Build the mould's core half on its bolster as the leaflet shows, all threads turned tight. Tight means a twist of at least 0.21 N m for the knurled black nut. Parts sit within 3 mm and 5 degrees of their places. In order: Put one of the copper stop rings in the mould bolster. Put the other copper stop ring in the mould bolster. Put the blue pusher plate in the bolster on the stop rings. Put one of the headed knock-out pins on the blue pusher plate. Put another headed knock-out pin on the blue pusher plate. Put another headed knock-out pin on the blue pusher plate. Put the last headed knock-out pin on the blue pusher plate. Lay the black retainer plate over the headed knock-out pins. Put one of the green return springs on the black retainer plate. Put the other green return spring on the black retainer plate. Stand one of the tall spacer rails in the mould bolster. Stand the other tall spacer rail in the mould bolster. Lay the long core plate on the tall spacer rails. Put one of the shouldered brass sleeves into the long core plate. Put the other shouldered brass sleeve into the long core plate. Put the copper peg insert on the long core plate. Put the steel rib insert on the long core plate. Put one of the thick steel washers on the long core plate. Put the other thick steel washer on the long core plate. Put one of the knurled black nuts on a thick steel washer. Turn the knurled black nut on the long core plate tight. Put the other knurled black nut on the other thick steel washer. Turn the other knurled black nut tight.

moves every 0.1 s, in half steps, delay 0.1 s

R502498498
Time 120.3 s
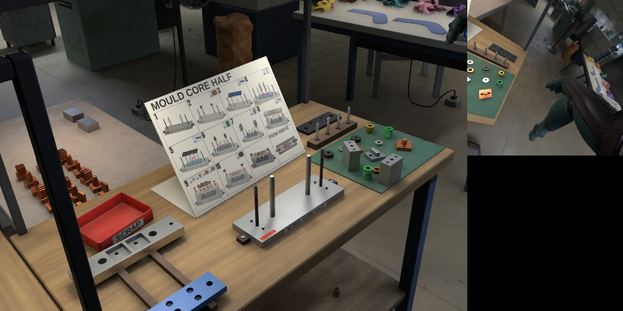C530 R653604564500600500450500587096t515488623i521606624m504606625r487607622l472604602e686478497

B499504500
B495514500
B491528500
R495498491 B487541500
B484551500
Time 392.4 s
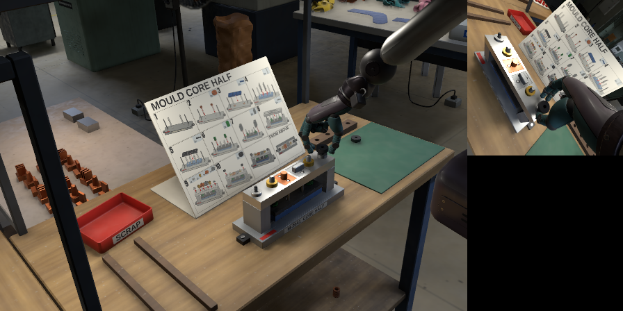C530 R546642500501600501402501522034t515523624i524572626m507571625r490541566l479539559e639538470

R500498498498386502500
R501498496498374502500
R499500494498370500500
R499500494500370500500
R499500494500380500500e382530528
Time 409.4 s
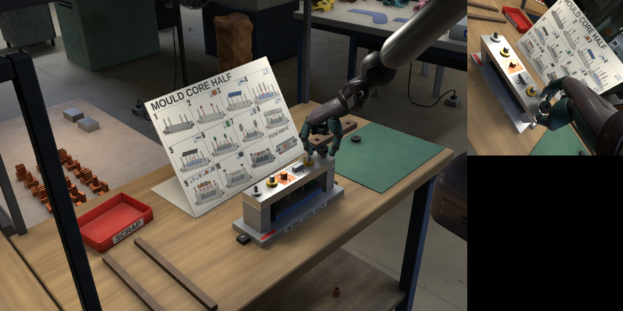C530 R546643500501600500405501531035t515522624i524571625m506572625r490540566l478539559e633532469

R504494503500432502500
R502498500500414500500
R500498498500396500500
R500500498498382500500
R501500496498374500500
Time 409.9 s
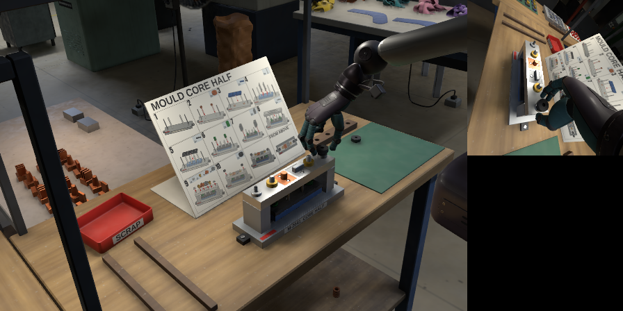C530 R546642501501600501407501465035t515522624i524571625m506572625r490540566l478539559e643562472

R499500494498372500500
R499498494498380500500e380526528
R499496496498418500500
hold
hold
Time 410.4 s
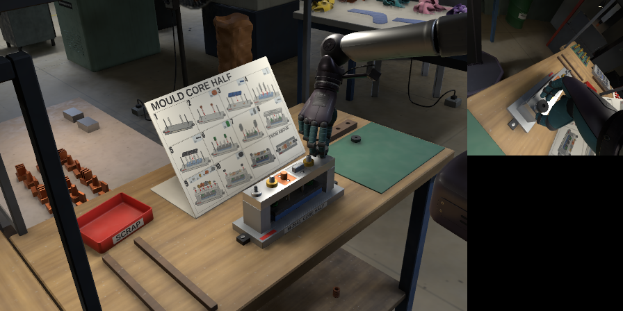C530 R546642500500600500455499411035t515522624i524571625m506572625r490540566l478539559e624568477

hold
hold
R500500498
hold
R500502498
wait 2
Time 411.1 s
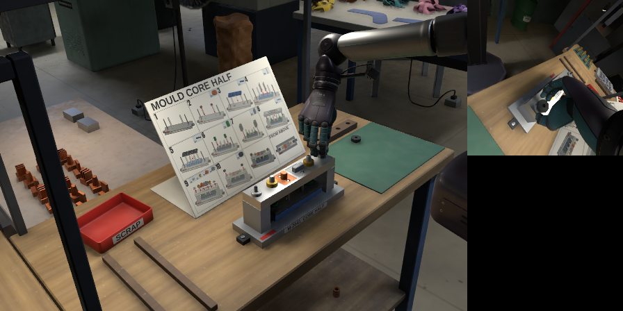C530 R546642500500600500456500410035t515522624i524571625m506572625r490540566l478539559e624568477

hold
hold
Rt500504500i499496500m500496500
R502498498502502500500
R502498498502504500500i500496500
R502498498500508500500t500500501i500496500m500496500
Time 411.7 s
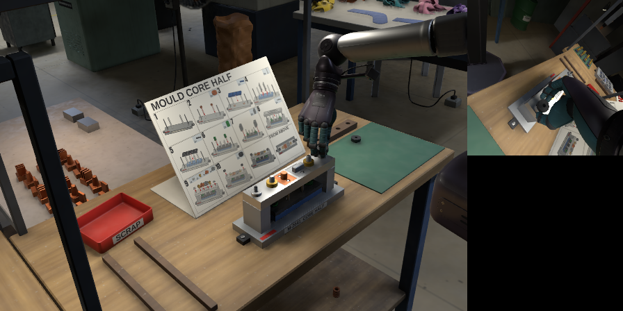C530 R546642500500600500455500411028t515525624i523568625m506568625r490540566l478539559e624568477

R500498498500512500500t500498500i500496500
R500498498500524500500t500498500i500496500m500496500
R500498498502556500500i500496500m500496500
R500498498502592500500i500501500m500496500e590488479
R502498500502616500500t501516497i499493498m500494498r500500499
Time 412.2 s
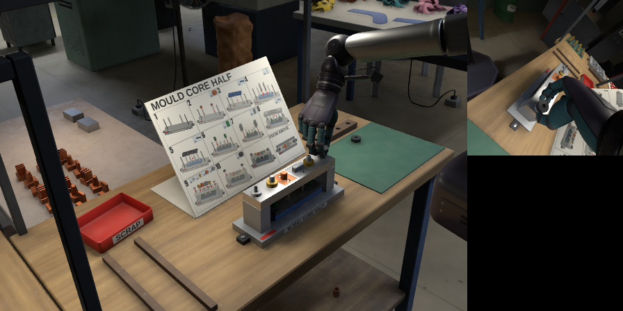C530 R546642500501600501430501429026t515523624i524564625m506564625r490540566l478539559e633566475

R502498500500624502500t503532490i498486495m499487494r500500497l500500498
R502498500500620502500t505542481i497479492m499480490l501500497
R502498500502612502500m499480489r500500497e529392480
R500498498502596502500t505540481i496478491m499477489r500500497l501501498
R500498498502578502500t504539481l501501498
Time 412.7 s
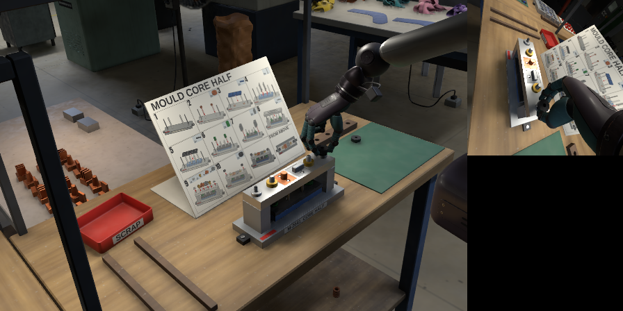C530 R546643500501600500400501508020t516529624i525562625m507564625r490540562l479540556e644548470

R500500498500566502500r500500497l500500498
R501502496500558500500l500500498
R501502494500558500500r500501497l500500498e292346460
R503500496500560500500e272374441
R502498500502566500500t507540481i496480492r500501498l500501498
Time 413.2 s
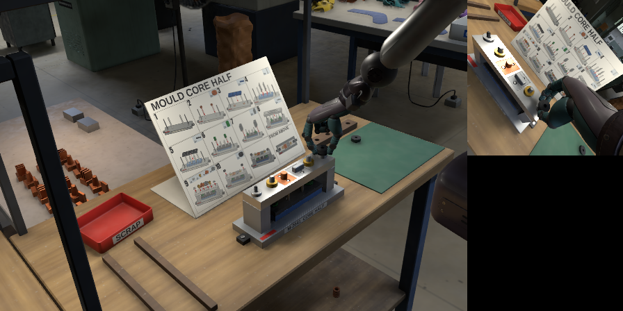C530 R546643500500600499415501553019t513529624i524561625m507565625r490541558l479540553e610515465

R504498501502566498500
R504500501502572498500t508540480m498476488r499501498
R504500501500582498500
R504500499500592498500
R504500499500598498500
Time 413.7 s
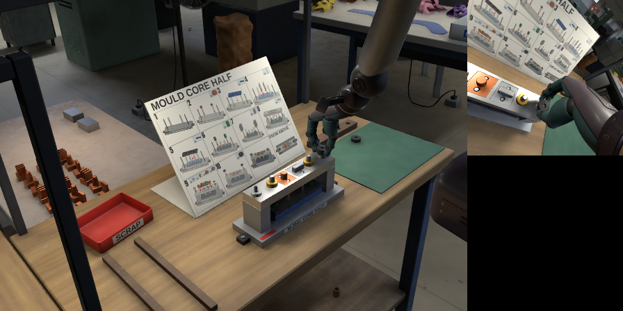C530 R546643500500600499458500591019t516529624i524562625m507564625r490542556l478541552e570508447

R507502497500598498500
R507502497500596498500i497478490m498478488r500501499l500501499
R507502497500596498500
R503500496500598498500e348682307
R498498498502604498500
